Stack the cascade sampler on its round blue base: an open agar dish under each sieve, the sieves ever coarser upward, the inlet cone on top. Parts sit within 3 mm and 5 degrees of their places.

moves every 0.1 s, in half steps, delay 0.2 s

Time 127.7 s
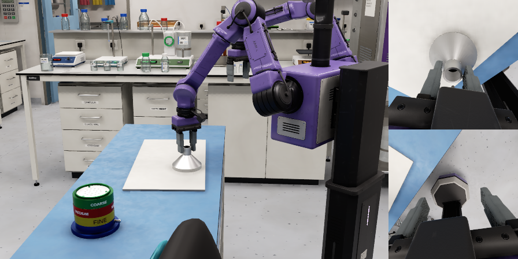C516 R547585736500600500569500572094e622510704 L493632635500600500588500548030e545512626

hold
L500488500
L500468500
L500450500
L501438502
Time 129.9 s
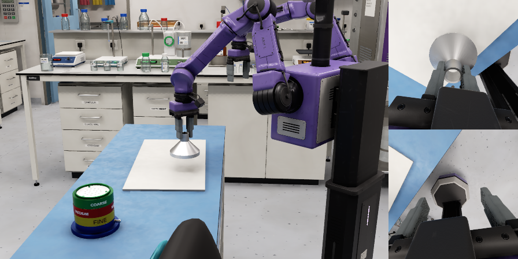C516 R547585736500600500569500572094e622510704 L490617628501600500588499548030e553507620

L442476395e460494464
L442480395e459504484
L442482395e455512500
L442484395e449518506
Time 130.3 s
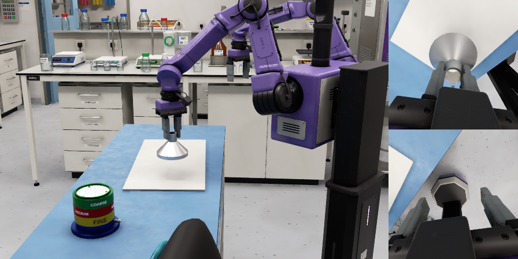C516 R547585736500600500569500572094e622510704 L480612611501600501588499548030e548506614

L440484396e443516496
L439484394e440514474
L441484393e441514457
L441486393e442516447
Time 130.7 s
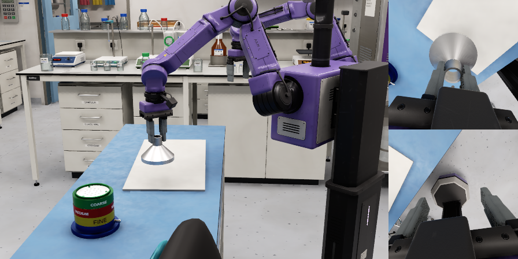C516 R547585736500600500569500572094e622510704 L468609589501600500588499548030e535509611

L441486393e443518441
L441486393e444522439
L441486393e447528437
L441488393e448534434
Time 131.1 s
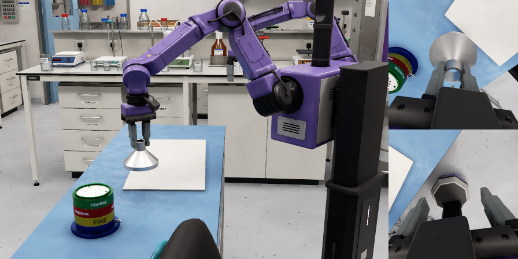C516 R547585736500600500569500572094e622510704 L457606569501600500588499548030e524513600

L439488394499500503500e448538431
L439490394e449546428
L439490394
L441494398
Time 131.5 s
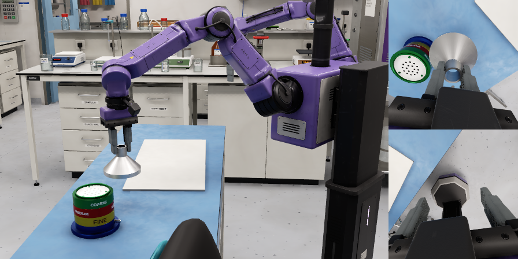C516 R547585736500600500569500572094e622510704 L447604551501600501588499548030e517518590

L443494401
L454500418
L465504439
L481504467
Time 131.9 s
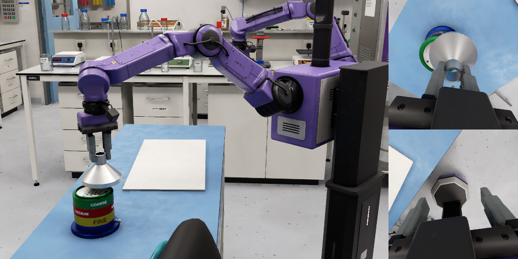C516 R547585736500600500569500572094e622510704 L436603531501600501588499548030e507532573

hold
hold
hold
L500498500
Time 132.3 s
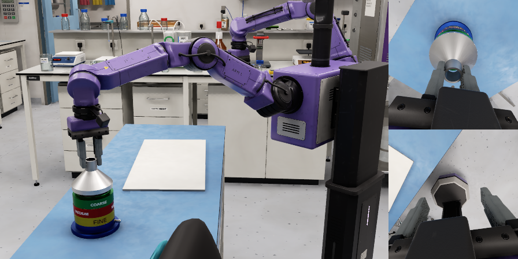C516 R547585736500600500569500572094e622510704 L434604526500600500588500548030e505537569

hold
hold
L501510502
L501518502
